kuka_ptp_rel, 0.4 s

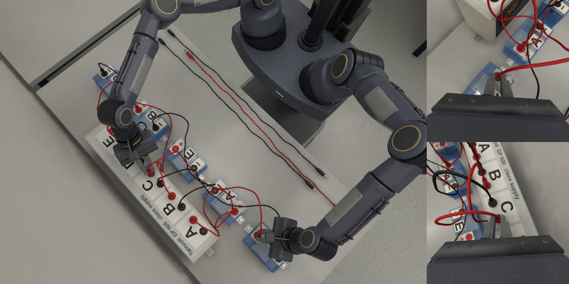R joints 6 69 41 46 -34 65 -55, 682 -23 142, 13 49 -86, 97 -25 0, 11. L joints 38 43 19 79 -2 47 -82, 567 349 87, 29 -41 -86, -82 -58 0, 11. Torso joints 514. Base. Camera 690 268 1131, -20 -21 -96, -73 68 0

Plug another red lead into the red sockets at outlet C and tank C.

R: PTP_REL {A1 0.28, A2 0.85, A3 -0.27, A4 0.07, A5 -0.10, A6 -0.84, A7 -0.38}
R: GRIP(0.0)
L: PTP_REL {A1 0.16, A2 1.21, A3 -0.14, A4 -0.19, A5 -0.16, A6 -0.87, A7 -0.41}
L: GRIP(0.1)
